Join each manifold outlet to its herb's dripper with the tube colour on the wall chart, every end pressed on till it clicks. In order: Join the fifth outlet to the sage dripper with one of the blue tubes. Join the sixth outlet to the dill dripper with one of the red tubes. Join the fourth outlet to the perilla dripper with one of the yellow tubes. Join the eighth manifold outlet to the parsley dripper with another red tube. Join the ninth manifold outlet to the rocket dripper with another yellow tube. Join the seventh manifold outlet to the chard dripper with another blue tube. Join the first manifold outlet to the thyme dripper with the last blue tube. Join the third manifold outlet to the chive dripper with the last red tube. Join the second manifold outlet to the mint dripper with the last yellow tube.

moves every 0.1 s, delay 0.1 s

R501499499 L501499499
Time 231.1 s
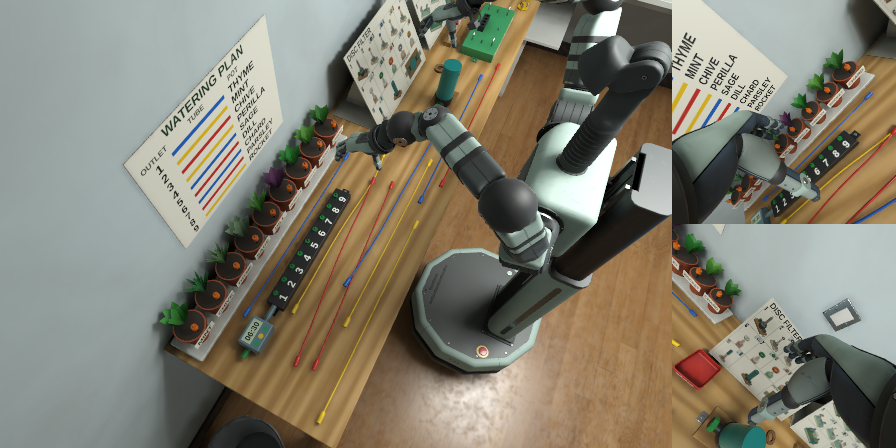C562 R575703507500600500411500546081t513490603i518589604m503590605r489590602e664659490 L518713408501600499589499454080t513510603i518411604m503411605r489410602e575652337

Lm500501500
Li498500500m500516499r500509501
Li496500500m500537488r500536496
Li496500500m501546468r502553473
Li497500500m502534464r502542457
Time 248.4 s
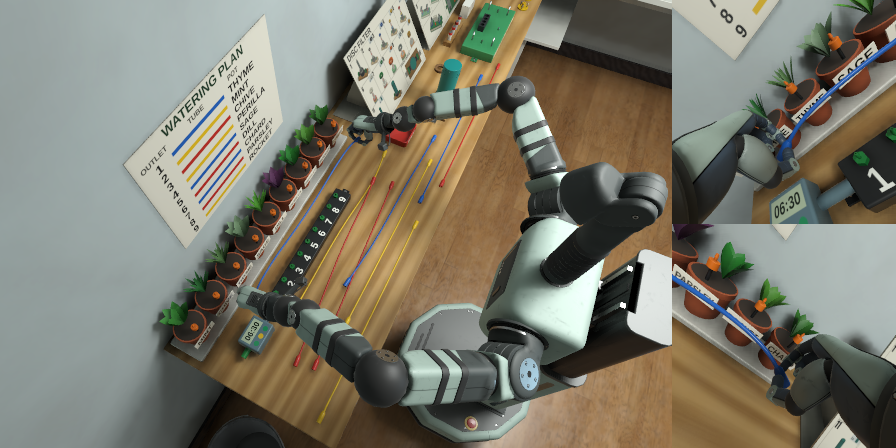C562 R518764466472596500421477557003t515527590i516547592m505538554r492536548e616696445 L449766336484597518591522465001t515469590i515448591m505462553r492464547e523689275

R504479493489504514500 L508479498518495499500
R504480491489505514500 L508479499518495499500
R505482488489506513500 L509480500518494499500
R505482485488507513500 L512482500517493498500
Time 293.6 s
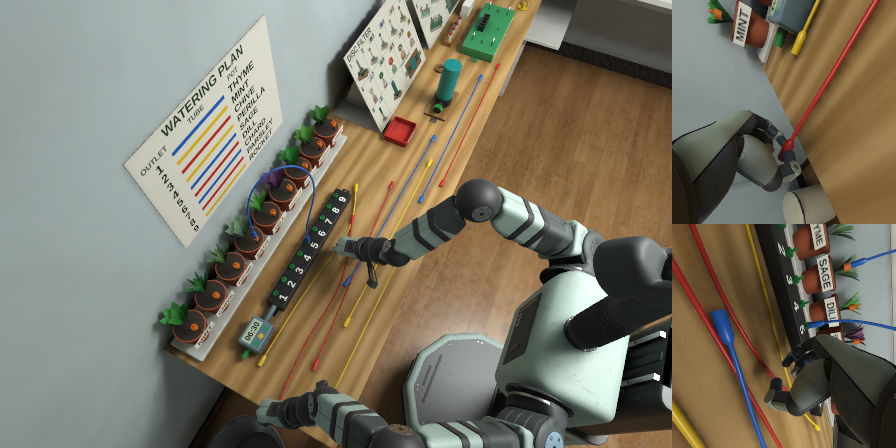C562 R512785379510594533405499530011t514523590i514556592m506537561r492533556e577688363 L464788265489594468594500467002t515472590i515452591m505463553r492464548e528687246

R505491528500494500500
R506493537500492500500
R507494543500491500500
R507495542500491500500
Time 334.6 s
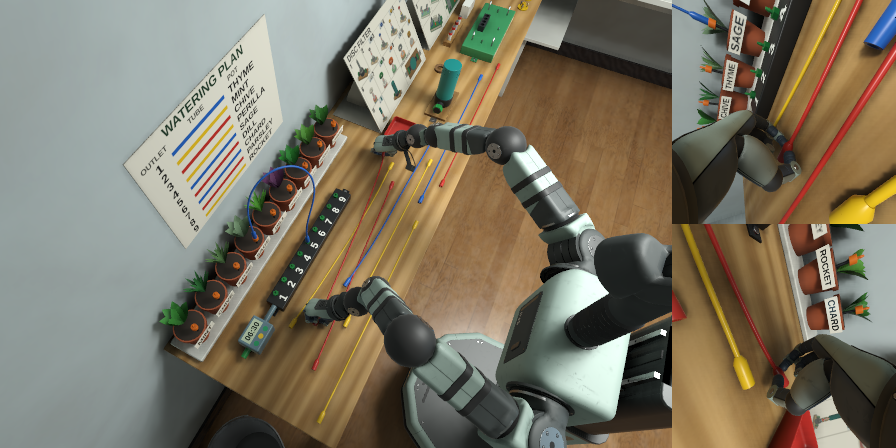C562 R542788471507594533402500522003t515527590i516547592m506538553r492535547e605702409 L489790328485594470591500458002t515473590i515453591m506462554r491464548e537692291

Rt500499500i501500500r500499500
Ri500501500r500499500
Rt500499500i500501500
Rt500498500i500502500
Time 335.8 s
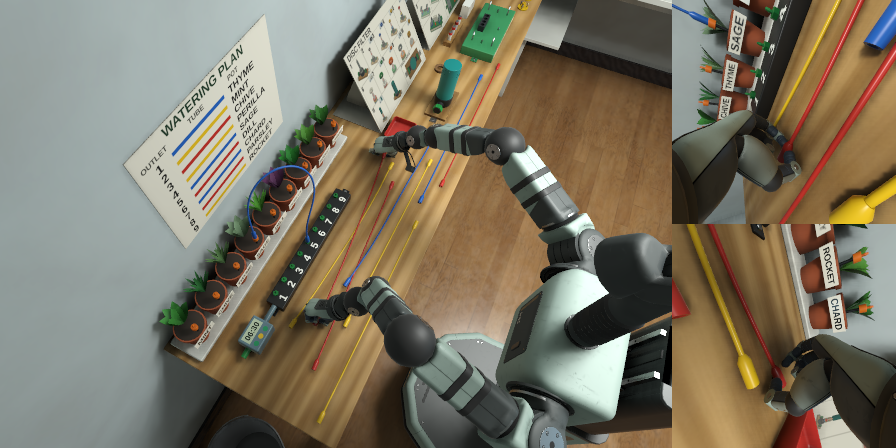C562 R542789471507594533402500522011t514523591i515556592m506537561r492534555e605703409 L489790328485594470591500458002t515473590i515453591m506462554r491464548e537692291

R500500499t500501500i500498500
Rt500505500i500495500
R500501498i500494500
Ri501494500
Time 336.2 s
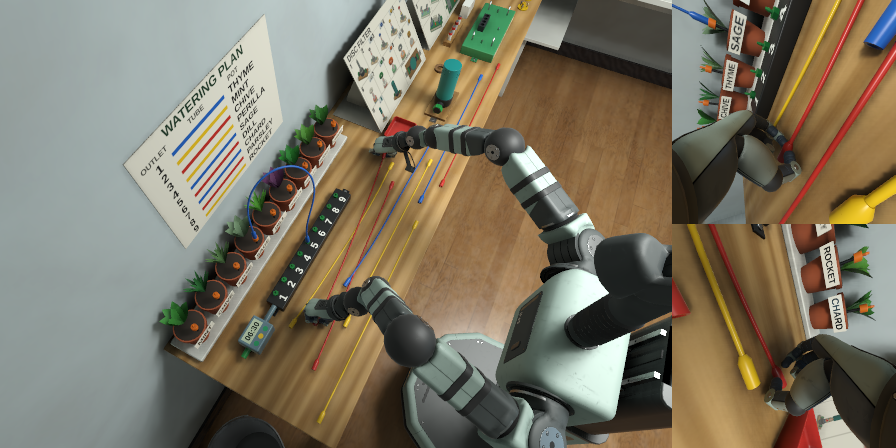C562 R542789471507594533402500522008t514524591i515554592m506536562r492534555e605703409 L489790328485594470591500458002t515473590i515453591m506462554r491464548e537692291

R501500498t500502500i501494500
R501500499i501494500
Rt500500499i500497498
Rt501505496i501495495m500500498r500500498
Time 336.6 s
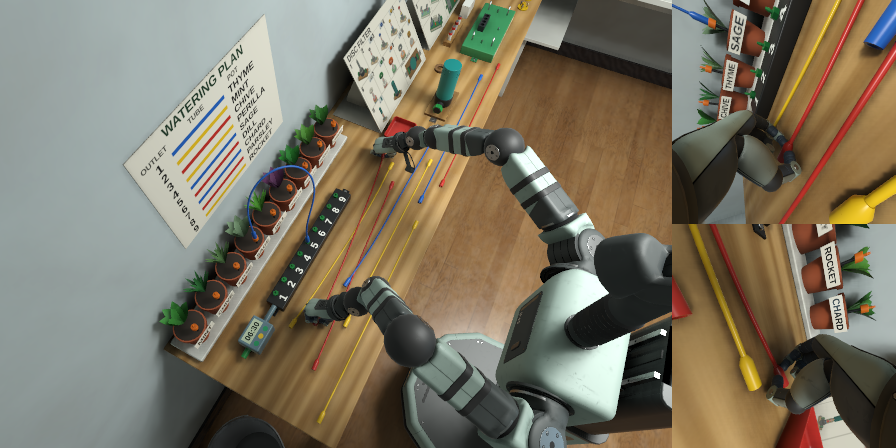C562 R542790471507594533402500522003t514527591i515548593m506536562r492534555e604703409 L489790328485594470591500458002t515473590i515453591m506462554r491464548e537692291

Rt501509495i501492494m500500497
Ri501493496r500500497
Rt501510496i502491496m500500497
Rr500500498
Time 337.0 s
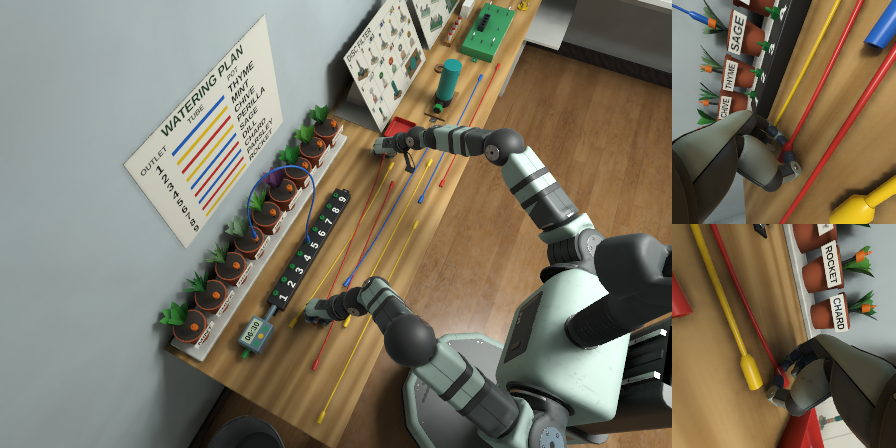C562 R542790471507594533402500522002t515527590i515547591m506536559r492534553e604704409 L489790328485594470591500458002t515473590i515453591m506462554r491464548e537692291

Rm500500497r500500498
Rr500500498
hold
R501494498m500500497r500500498e502500501 L501496499
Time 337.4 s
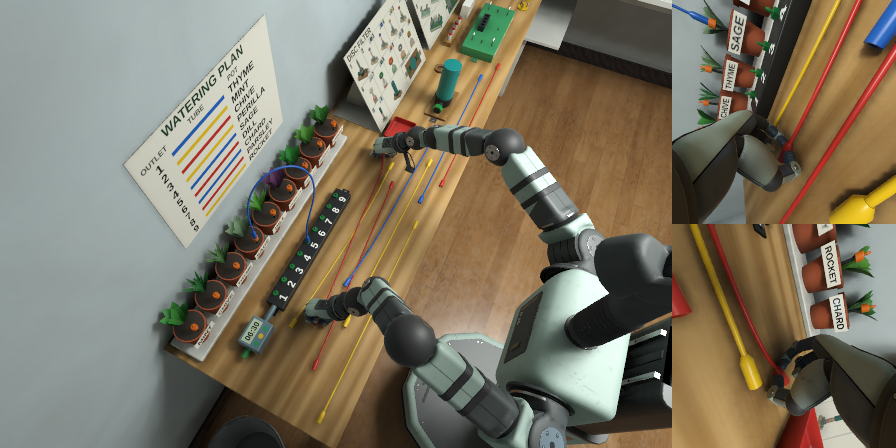C562 R542790471507594533402500522001t514527590i518546592m506536556r492534551e604704409 L489790328485594470591500458002t515473590i515453591m506462554r491464548e537692291

R501488499e503496500 L501490499
R501483499e505494501 L501486499t501495498
R501482498499500501500t503510496i499491495m500501499r500501498e504494501 L501484499
R501483498496501504500e506496502 L500485498503500501500
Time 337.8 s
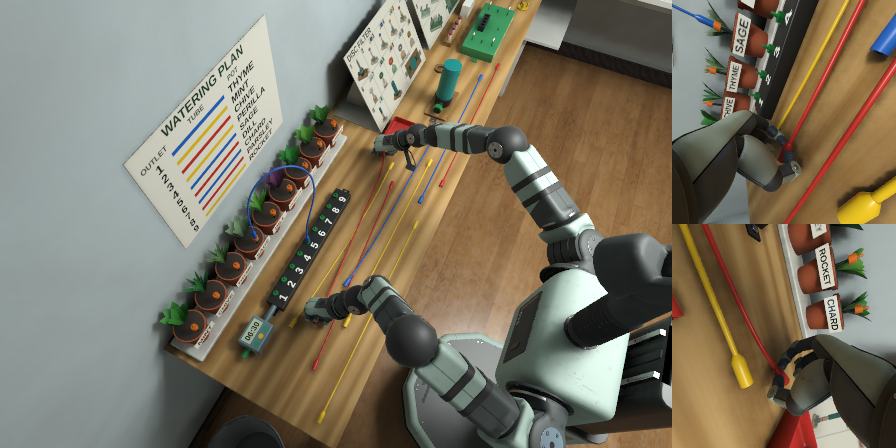C562 R542786471507594533402500522001t514528590i518546592m506536553r492534549e606701410 L489787328485594470591500458002t515473590i515452591m506462554r491464548e538690290

R501484498493502506500 L500487498505499501500
R501482498490503509500 L500487498508499500500
R501479498488503511500t502510495r499501500 L500484498511498501500
R502477497487503512500 L501482497514498501500
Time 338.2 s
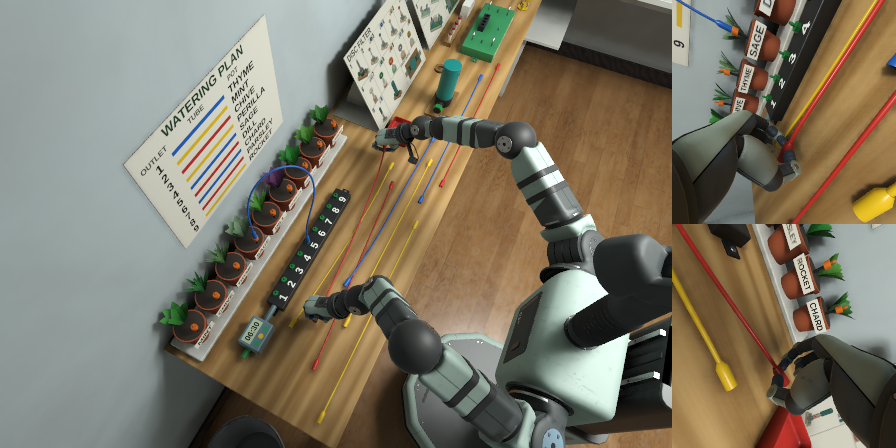C562 R542780470500597524403494525002t515528591i517546592m506537553r492535547e611699411 L489782328485596476591504458002t515472590i515452591m506462554r491464548e538686286

R502477496487503512500 L501481497516498501500
R502477494487505512500 L501481497516498501500
R501478491487506512500 L500481496516497501500e493494472
R501478490487506512500 L500481496516497501500
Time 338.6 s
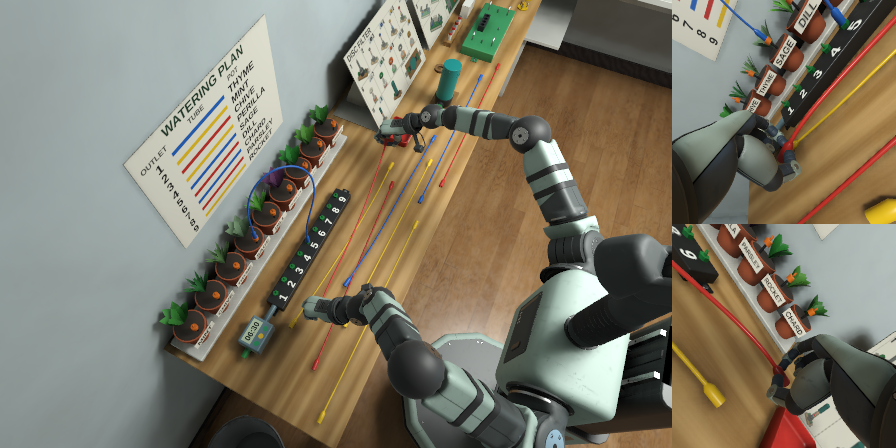C562 R542771469484599506407483532002t515528590i517546592m506537553r491536547e620698414 L489774328484599496592514463002t515472590i515452591m506462554r491464548e536680275

R501478489488506512500 L500482495516496501500
R501478489488506512500 L501481496516496501500
R501478489487507512500 L501481496516496501500
R501480486487507511500 L500481496516496501500
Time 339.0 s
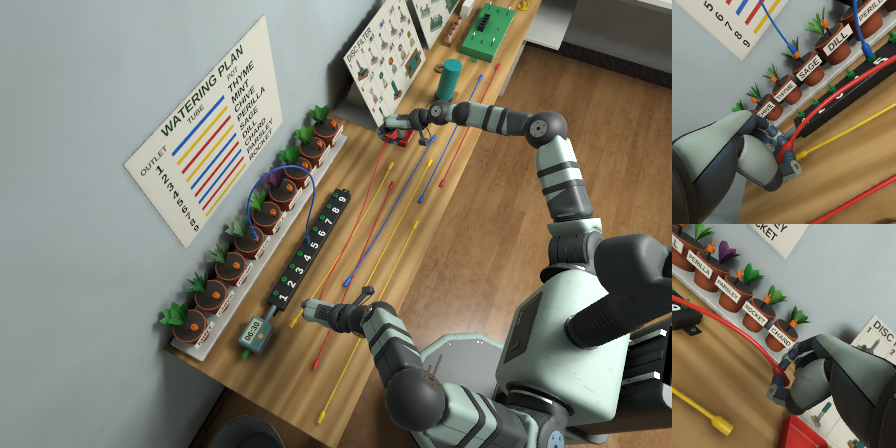C562 R541762465467594491414474544002t515528590i517546592m506537553r491536547e629696416 L489767327482597517593523472002t515472590i515452591m506462554r491464548e535678264

R501480482488507511500 L500482495515495501500
R500481478488508510500 L500482495515495501500
R500482475487509510500 L501482495516495500500
R500483473487509510500 L501483495516495499500
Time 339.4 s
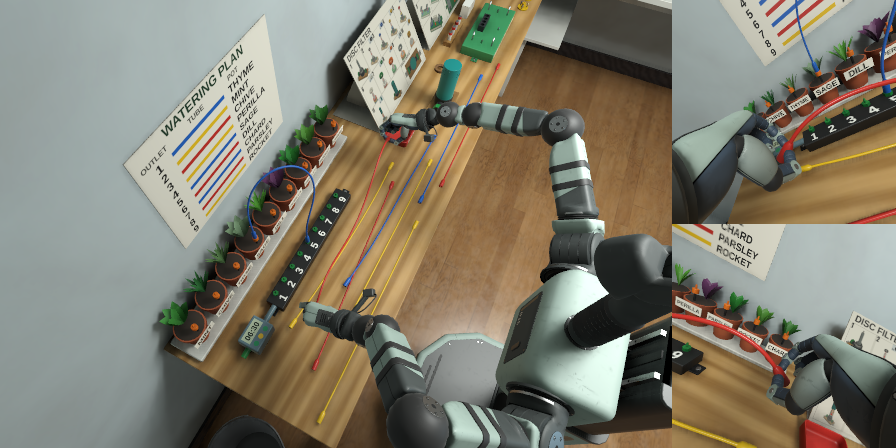C562 R541754458451585479424471558002t515528590i517546592m506537553r491536547e639695417 L489759327478590537594529484002t515472590i515452591m506462554r491464548e534677255

R500483472488509510500 L501484494515494499500
R499483472488509510500 L501485494515494499500
R499484472488509510500e518507501 L501485494515494499500
R499484471488509509500 L501484495515494499500
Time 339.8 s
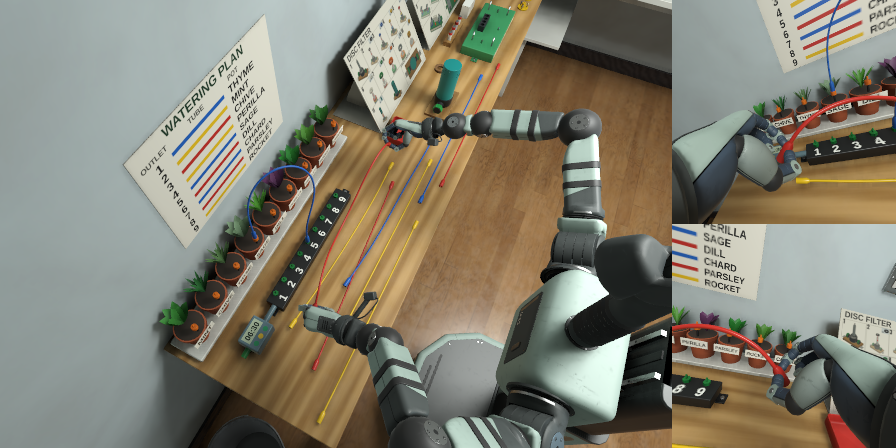C562 R540747447436572472437473573002t515528590i517546592m506537553r491536547e648695417 L489752326476581554595530499002t515472590i515452591m506462554r491464548e535677247

R499483470488509509500 L501484495515494499500
R497485465489509508500 L502485495515494499500
R495487458490508507500 L502485494515494498500
R492488452491507506500 L502485495514494498500
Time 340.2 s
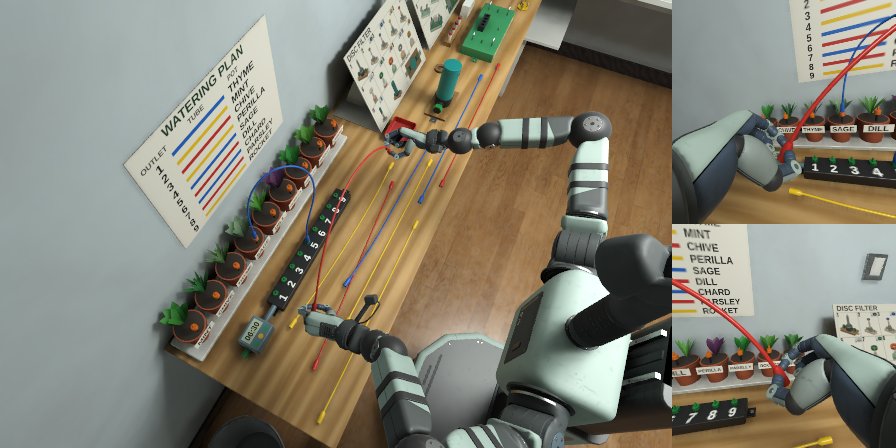C562 R538740434424558471451479585002t515528590i517546592m506537553r491536547e654697416 L489745325471568568595527513002t515472590i515452591m506462554r491464548e535678241

R491489449491507506500 L503485496515494498500
R491490448491507505500 L507485498515495497500
R491490448492507505500 L510484500514495496500
R491490448492507505500t503510495 L512484501514495495500
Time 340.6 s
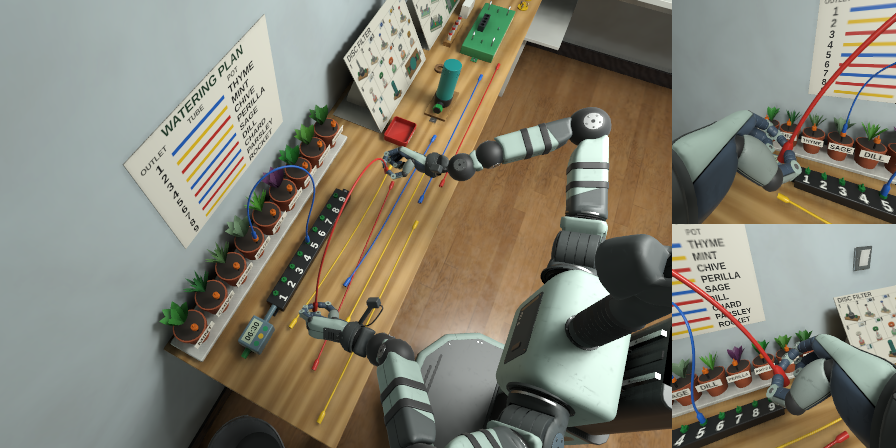C562 R534735414416547472462487592002t515528590i517546592m506537553r491536547e649691415 L490739324467553578595519526002t515472590i515452591m506462554r491464548e535678239

R492490450491507504500 L513485501514495495500
R492491455492507504500 L512487501512496495500
R493492460493507504500e450464459 L509488501510496496500
R495493469495505503500 L507491501508497497500
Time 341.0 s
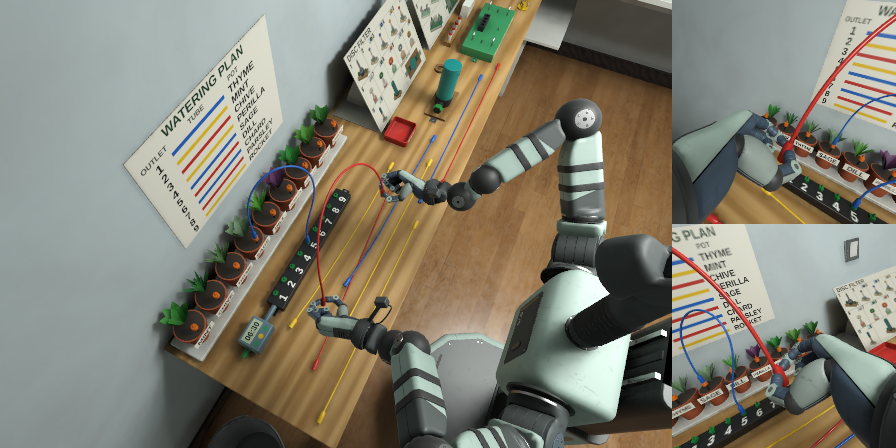C562 R531731394411539476472495596002t517527590i517546592m506537553r491536547e632675404 L495732325465540585593507535002t515472590i515452591m506462554r491464548e538674242

R497495479496504502500 L506494501505498498500
R499497489 L505496501503499499500
R500499496499501501500
hold
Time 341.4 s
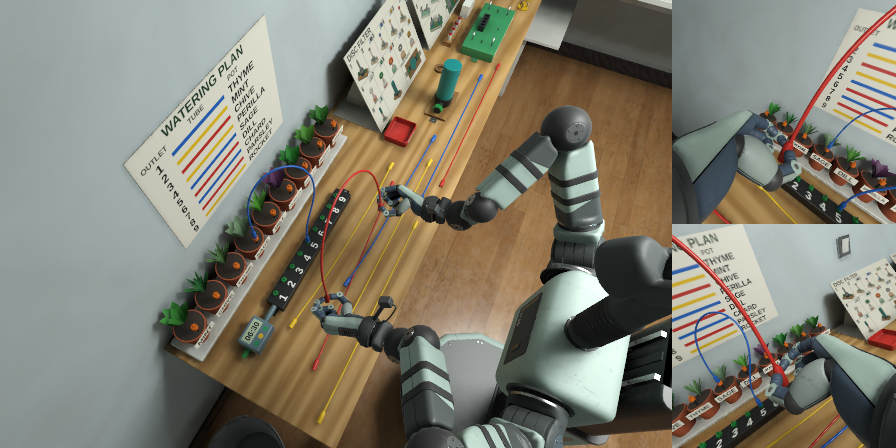C562 R529729384409535479477499597002t517527590i517546592m506537553r491536547e619666391 L497729325463534587592500539002t515472590i515452591m506462554r491464548e539672244

L501499500
hold
hold
hold
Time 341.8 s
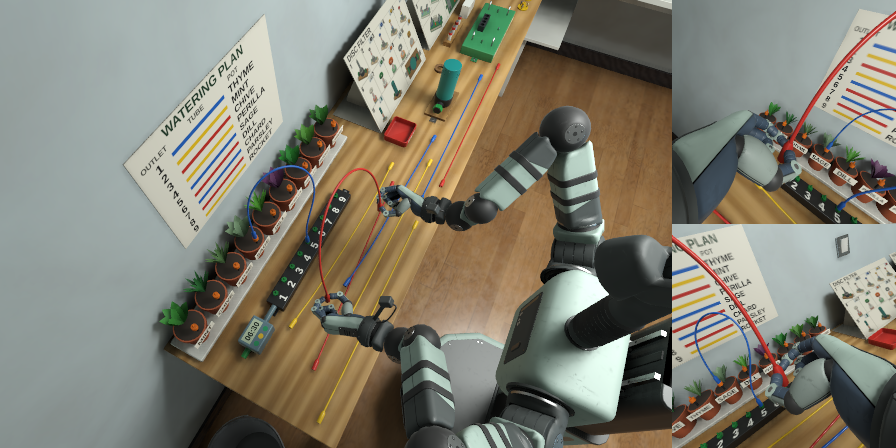C562 R528729384408534479477500597002t517527590i517546592m506537553r491536547e619666391 L497729325463534587592500539002t515472590i515452591m506462554r491464548e539672244

R502500500 L502499500
Lt500496499i501504499
hold
hold
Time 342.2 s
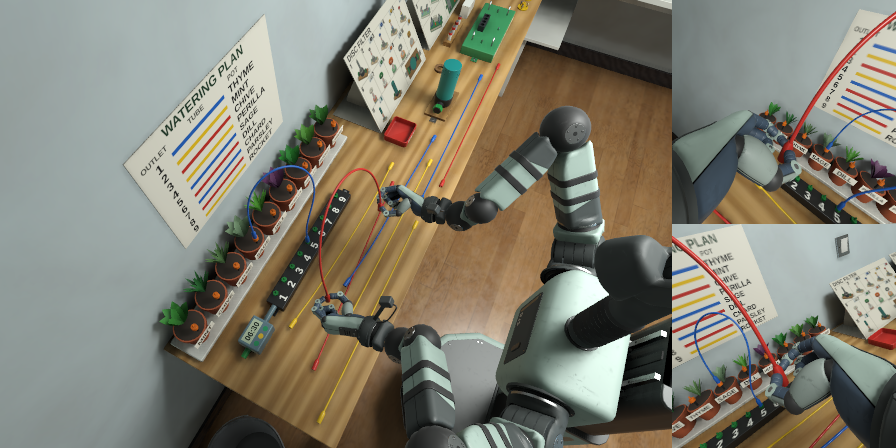C562 R529729384408534479477500597002t517527590i517546592m506537553r491536547e619666391 L497729325463534587592500539002t515472590i516452592m506462554r491464548e539672245

hold
hold
hold
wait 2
B500495503
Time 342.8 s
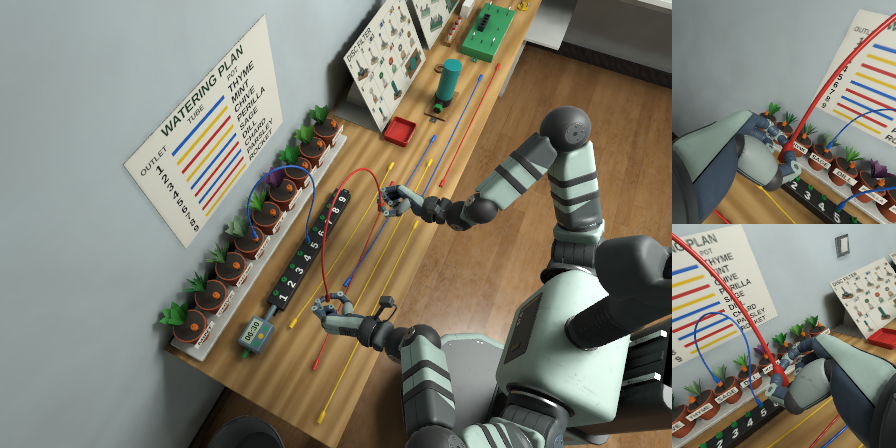C562 R529729384408534479477500597002t517527590i517546592m506537553r491536547e619666391 L497729325463534587592500539002t515472590i516452592m506462554r491464548e539672245

B501484510
B502472518
B503460525
B504450531
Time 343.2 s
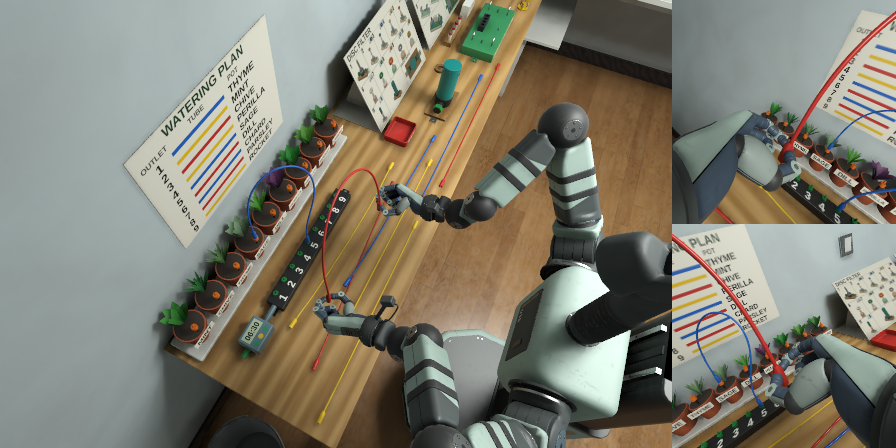C562 R528729385409534476475499597002t517527590i517546592m506537553r491536547e619666396 L498729326461533586591500541002t515472590i516452592m506462554r491464548e543672248

B505443536
B506438540
B506436541
L501500500 B506435541
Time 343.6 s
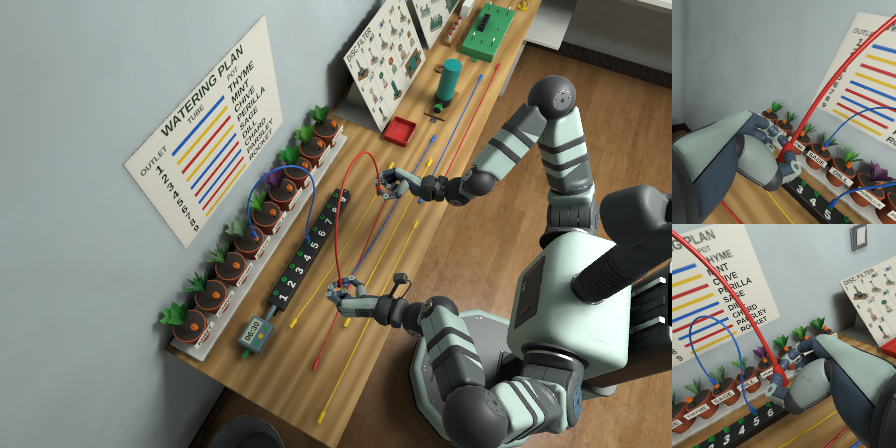C562 R528729397412534467465500594002t517527590i517546592m506537553r491536547e617667415 L504729335453534581586500550002t515472590i516452592m506462554r491464548e556672260

B506438540
B505443537
B504450532
B503459526
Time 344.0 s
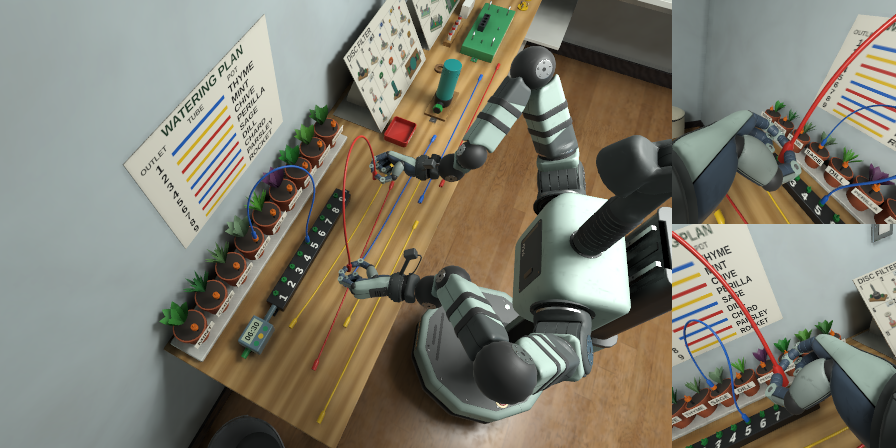C562 R526729409416534457454500589002t517527590i517546592m506537553r491536547e611666437 L510729344443534575580500560002t515472590i516452592m506462554r491464548e570672276

B503470519
B501483511
hold
hold
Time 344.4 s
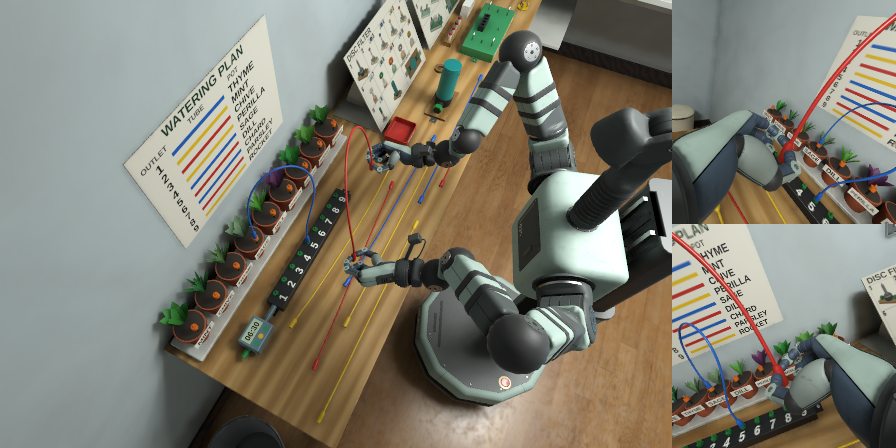C562 R524729416419534452449500586002t517527590i517546592m506537553r491536547e608666448 L512729350439534572576500565002t515472590i516452592m506462554r491464548e576672285

hold
hold
hold
hold
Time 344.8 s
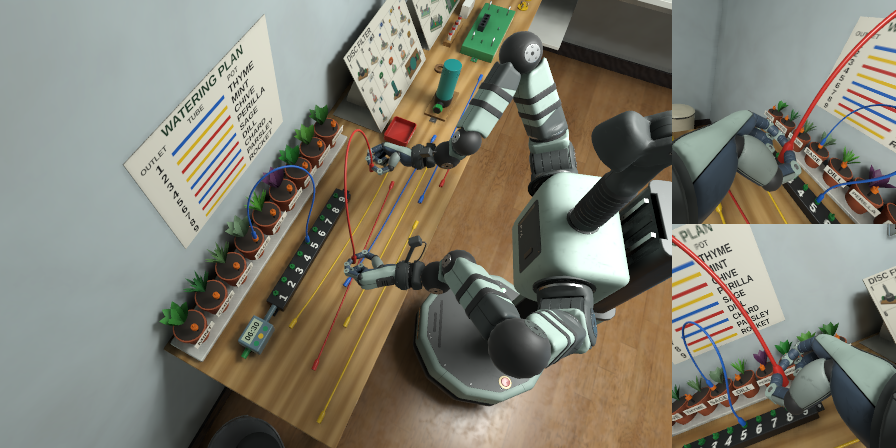C562 R524729414419534452449499586002t517527590i517546592m506537553r491536547e608666448 L512729348439534572576500565002t515472590i516452592m506462554r491464548e576672285

hold
hold
hold
hold
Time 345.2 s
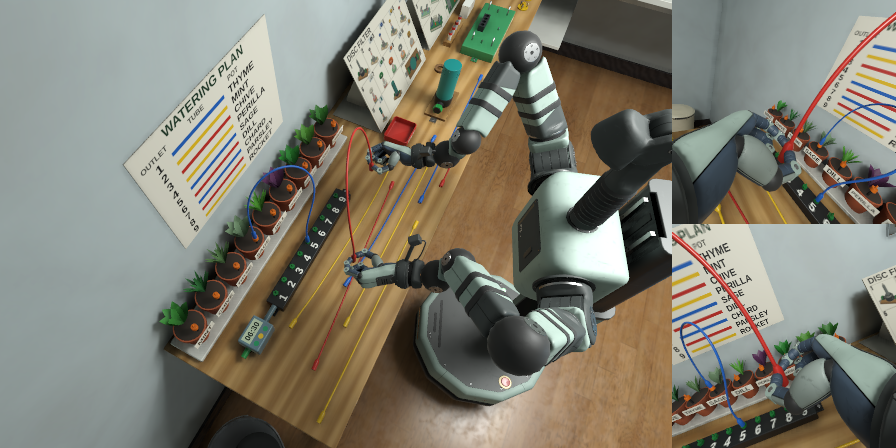C562 R524729415419534452449500586002t517527590i517546592m506537553r491536547e608666448 L512729349439534572576500565002t515472590i516452592m506462554r491464548e576672285

hold
R494501500t501512494i501490494 L498502497500499500500t501495498i501505497
R486503500500500501500t501516491i501487491 L495506492500498500500t501493497i501507496r500500499
R476505500500500502500 L490510487501496500500
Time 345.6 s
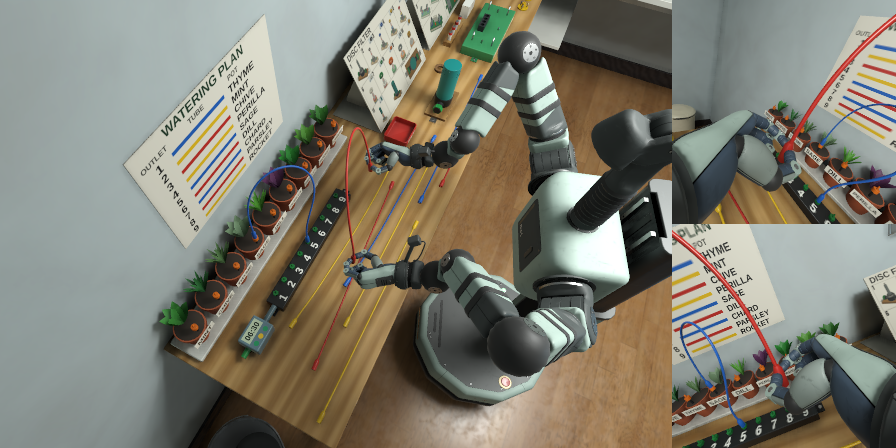C562 R522729415419534452449500586002t517527590i515546592m506537553r491536547e608667448 L511730348439534571576500565002t515472590i516453592m506462554r491464548e576672285

R468507499500500502500t501517490i503485491 L486514482501495500500t501492497i501508496m500500499
R459509499500500502500 L481518478501494501500
R453511500500500503500 L479521474502493501500r500499500
R450512500499500503500 L477522472502493501500
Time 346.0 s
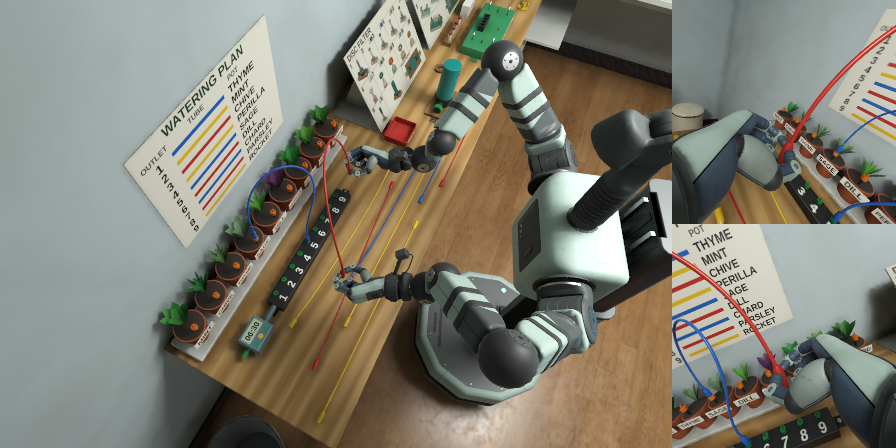C562 R507733414418532452449498586002t517528591i516546592m506537553r491536547e600673448 L504736340433532567571500571002t515472590i516453592m506462553r491464547e573677281

R451511499499500503500 L477523474502493500500
R453512498500500503500 L478523480501494500500
R456513496500500503500 L480523489501495500500
R462515492 L481523498
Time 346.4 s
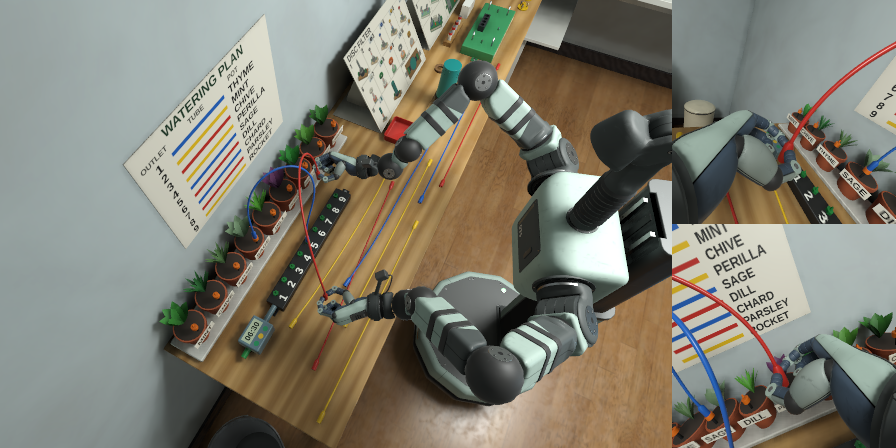C562 R486739414417528453450496586001t517528591i516546592m506537553r491536547e588682443 L494746330427531561564498577001t515472590i516453592m506462553r491463547e569685276

R467516488 L482524504500499500500
R471516485 L483523507
R475516485 L485521508
R480513488 L489517507
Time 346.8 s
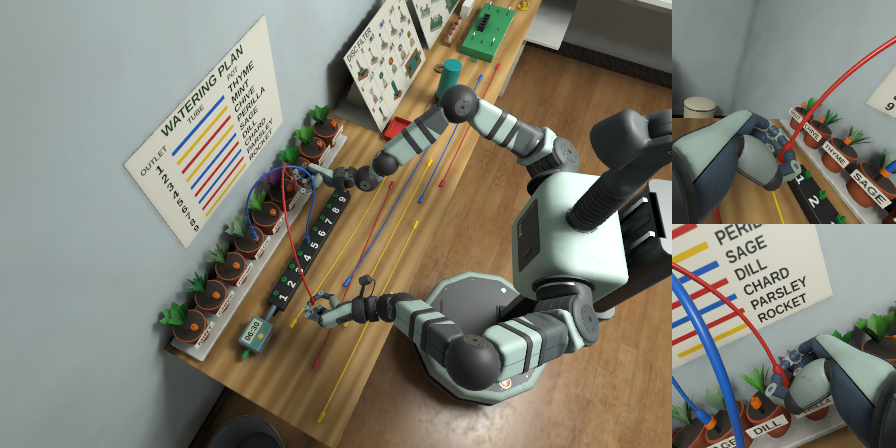C562 R472746409416527452450496586001t517528591i516546592m506537553r491536547e578692434 L486756332426531560562498578001t515472590i516453592m506462553r491463547e563690282

R487509492500500501500 L493511505
R494504496 L497505503
L500501502
hold
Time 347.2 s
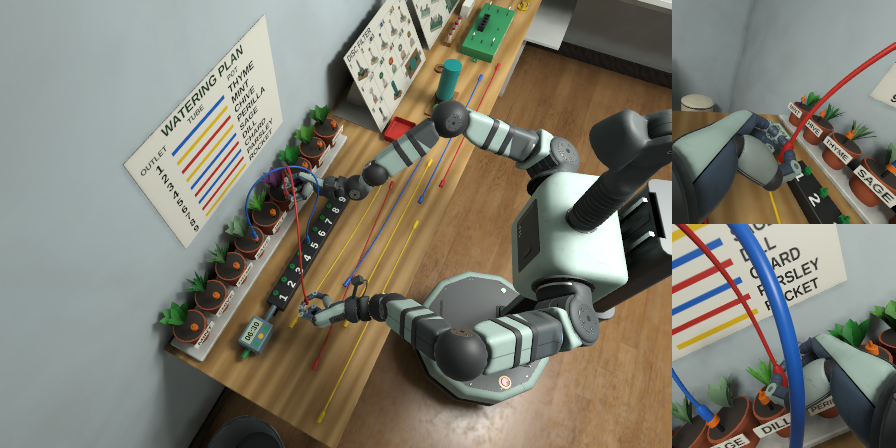C562 R467749405416527452450496586001t517528591i516546592m506537553r491536547e574699429 L482761334426531560562498578001t515472590i516453592m506462553r491463547e560694287

hold
hold
hold
hold
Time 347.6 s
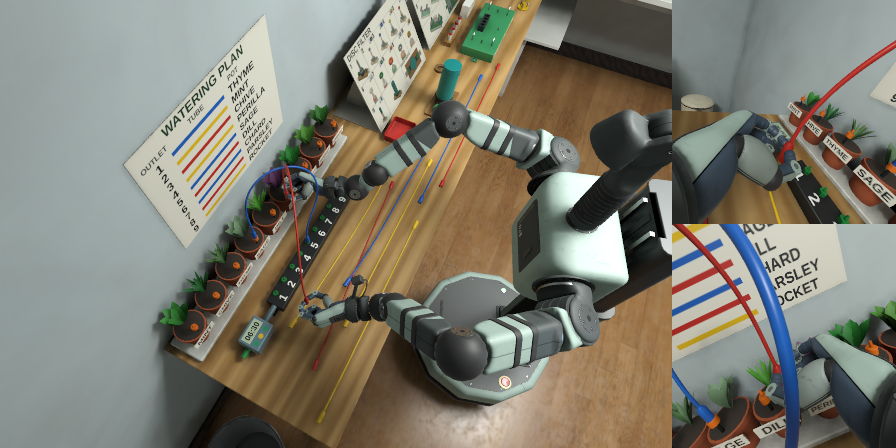C562 R467749406416527452450496586001t517528591i516546592m506537553r491536547e574700429 L482761334426531560563498578001t515472590i516453592m506462553r491463547e560694287

R501498502
L501498501
hold
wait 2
R500500498500502500500
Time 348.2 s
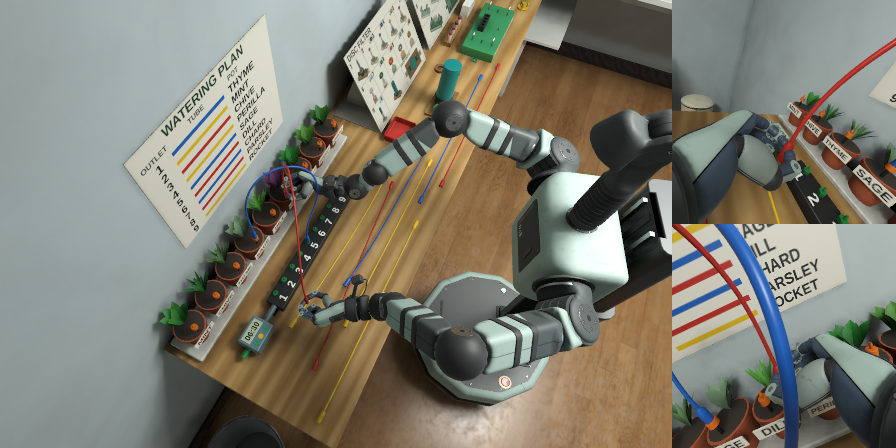C562 R467749406416527452450496586001t517528591i516546592m506537553r491536547e574699429 L482761334426531560563498578001t515472590i516453592m506462553r491463547e560694287

R499500496500503500500
R498500495500503500500 L501500500
R498499496500503500500
R499499497
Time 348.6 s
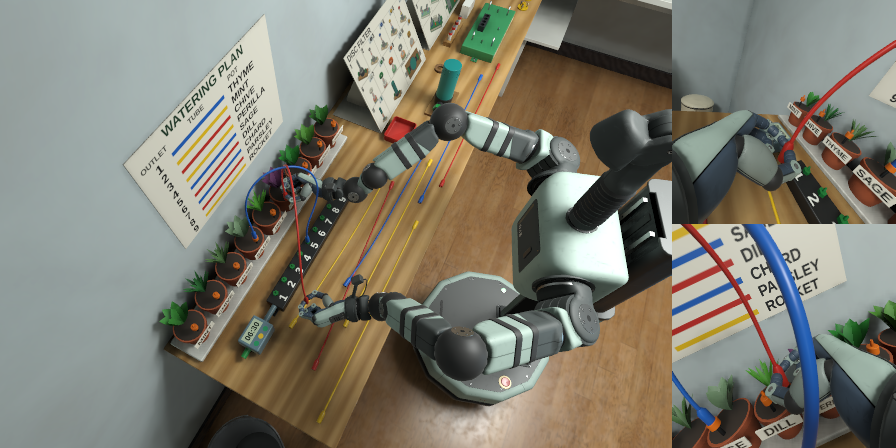C562 R466749405415527455452496588001t517528591i516546592m506537553r491536547e573701427 L482761334426531560562498578001t515472590i516453592m506462553r491463547e560694287

R500499499500501500500t500517490i503485490
hold
hold
R497500498501500501500
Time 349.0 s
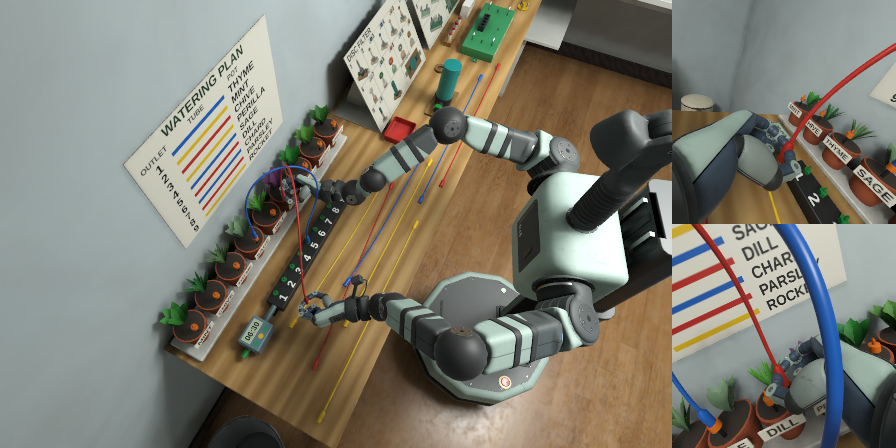C562 R465749404414527457454496589001t516528591i516546592m506537553r491536547e572702426 L482761334426531560562498578001t515472590i516453592m506462553r491463547e560694287

R492500494502500502500
R487501491503500503500
R484501489503500504500
R485502490503500504500
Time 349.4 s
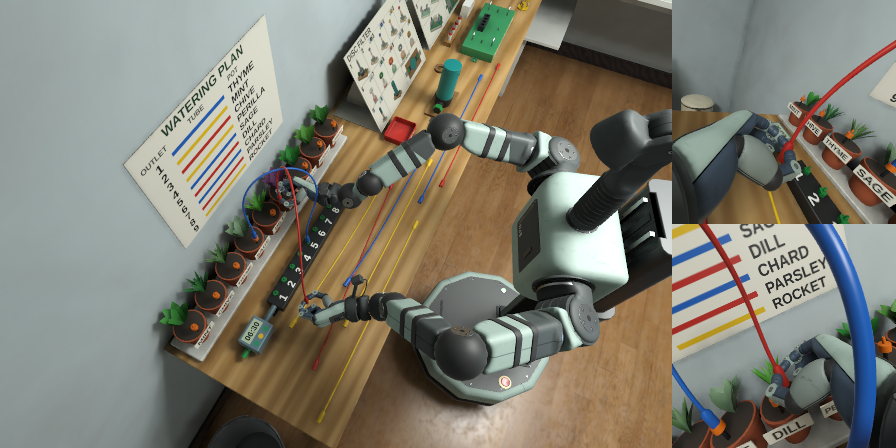C562 R461750402413526457454493589001t516528591i516546592m506537553r491536547e571705422 L482761334426531560563498578001t515472590i516453592m506462553r491463547e560694287

R490501492503500503500
R496499497
R500499499
hold
